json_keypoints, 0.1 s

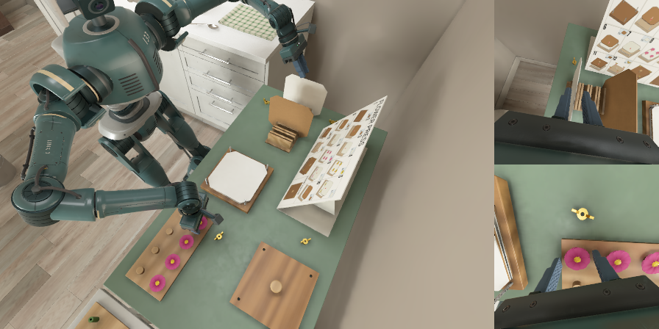R 468 -281 872, 0 0 -100, 23 -97 0, 58. L 560 352 1050, 57 -4 -82, -6 -100 0, 21. Base. Camera 739 -449 1680, -25 46 -85, 89 46 -1
{"right": {"points": [468.3, -281.2, 991.9, 459.3, -243.1, 871.9, 476.9, -319.1, 871.8]}, "left": {"points": [491.9, 356.5, 1148.4, 559.2, 331.9, 1050.1, 561.7, 372.3, 1050.0]}, "base": [0.0, 0.0, 0.000]}

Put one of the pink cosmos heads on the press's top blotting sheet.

{"right": {"points": [468.2, -281.2, 992.1, 461.2, -250.8, 872.1, 474.8, -311.4, 872.0]}, "left": {"points": [491.9, 356.5, 1148.4, 559.2, 332.0, 1050.0, 561.7, 372.4, 1050.0]}}
